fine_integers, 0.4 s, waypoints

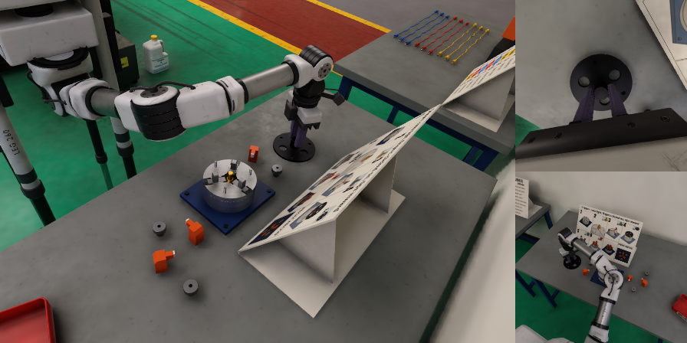R 677 399 884, 0 1 -100, 90 -44 0, 26. Base. Camera 1065 -232 1467, -44 55 -71, 70 70 12
67748,39913,88390,-26585,-16671,-123,2552,0,0,0

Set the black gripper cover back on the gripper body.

67750,39910,89395,-26583,-16665,-120,1346,-7,9,1
